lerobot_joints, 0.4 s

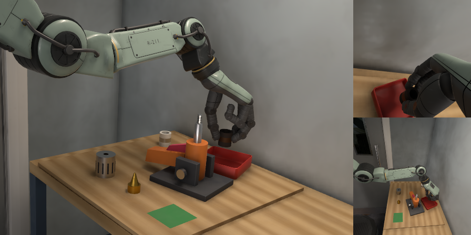R joints -4 49 48 -24 -69 42, 865 -12 99, -1 0 -100, 82 -58 -1, 23, tips 19 33 149, 31 75 149, 8 76 150, -13 52 67. Torso joints 729. Camera 24 -684 450, 68 68 -29, 72 -69 8
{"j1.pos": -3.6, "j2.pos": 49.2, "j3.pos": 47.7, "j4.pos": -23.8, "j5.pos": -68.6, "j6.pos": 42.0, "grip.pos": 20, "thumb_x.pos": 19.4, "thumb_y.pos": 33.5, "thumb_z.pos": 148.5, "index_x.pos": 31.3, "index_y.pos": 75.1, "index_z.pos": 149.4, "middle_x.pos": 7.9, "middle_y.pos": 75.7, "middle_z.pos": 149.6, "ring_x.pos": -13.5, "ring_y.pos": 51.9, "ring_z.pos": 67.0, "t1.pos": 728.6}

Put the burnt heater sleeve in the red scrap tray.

{"j1.pos": -3.7, "j2.pos": 48.8, "j3.pos": 47.5, "j4.pos": -24.0, "j5.pos": -67.8, "j6.pos": 42.3, "grip.pos": 7, "thumb_x.pos": 21.4, "thumb_y.pos": 49.3, "thumb_z.pos": 144.6, "index_x.pos": 29.9, "index_y.pos": 67.3, "index_z.pos": 146.9, "middle_x.pos": 7.4, "middle_y.pos": 68.2, "middle_z.pos": 146.9, "ring_x.pos": -13.5, "ring_y.pos": 52.2, "ring_z.pos": 67.8, "t1.pos": 728.6}
